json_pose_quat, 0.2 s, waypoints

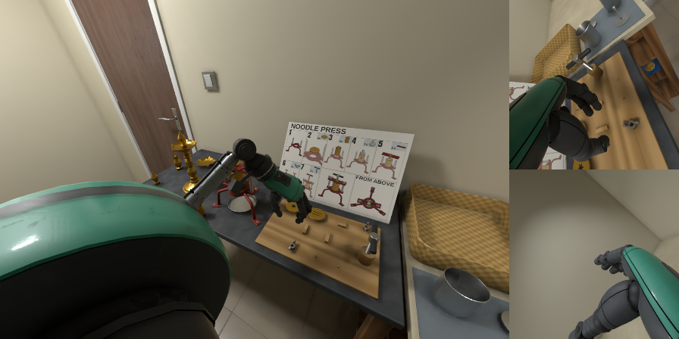R 385 -449 376, 71 70 11, 67 -71 21, 96, tips 15 -12 123, 21 106 124, 4 106 125, -13 107 122, -28 104 102. L 373 309 141, 10 3 -99, -51 86 -3, 36, tips 15 -21 124, 24 -73 125, 6 -72 125, -10 -40 66, -22 -39 60. Base. Head 52 29. Camera 102 71 520, 49 69 -53, 78 -62 -8
{"right": {"position": [0.385, -0.449, 0.376], "rotation": [0.208, -0.586, -0.316, -0.717], "gripper": 0.096, "thumb": [0.015, -0.012, 0.123], "index": [0.021, 0.106, 0.124], "middle": [0.004, 0.106, 0.125], "ring": [-0.013, 0.107, 0.122], "little": [-0.028, 0.104, 0.102]}, "left": {"position": [0.373, 0.309, 0.141], "rotation": [0.052, -0.265, 0.963, 0.000], "gripper": 0.036, "thumb": [0.015, -0.021, 0.124], "index": [0.024, -0.073, 0.125], "middle": [0.006, -0.072, 0.125], "ring": [-0.010, -0.040, 0.066], "little": [-0.022, -0.039, 0.060]}, "base": [0.000, 0.000, 0.000], "head": [0.901, 0.502]}

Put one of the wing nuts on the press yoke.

{"left": {"position": [0.373, 0.289, 0.098], "rotation": [0.013, -0.165, 0.986, -0.005], "index": [0.024, -0.072, 0.126], "little": [-0.021, -0.039, 0.060]}}
